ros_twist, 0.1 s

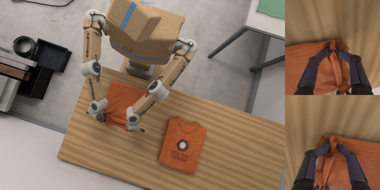R 566 -115 44, 14 2 -99, -98 -17 -14, 0, tips 0 -10 146, 0 6 148. L 566 110 43, 14 -3 -99, 97 -17 14, 1, tips 0 12 146, 0 -5 147. Base. Camera 446 141 1216, -10 -3 -99, -31 95 0

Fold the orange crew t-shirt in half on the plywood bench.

right_twist: {linear: {x: -0.010, y: -0.004, z: 0.000}, angular: {x: 0.00, y: 0.00, z: 0.00}}
right_gripper: {position: 0.000}
right_thumb: {thumb_x: 0.000, thumb_y: -0.066, thumb_z: 0.042}
right_index: {index_x: 0.000, index_y: 0.077, index_z: 0.071}
left_twist: {linear: {x: -0.013, y: 0.006, z: 0.001}, angular: {x: 0.00, y: 0.00, z: 0.00}}
left_gripper: {position: 0.000}
left_thumb: {thumb_x: 0.000, thumb_y: 0.064, thumb_z: 0.035}
left_index: {index_x: 0.000, index_y: -0.082, index_z: 0.062}
cmd_vel: {linear: {x: 0.000, y: 0.000}, angular: {z: 0.00}}
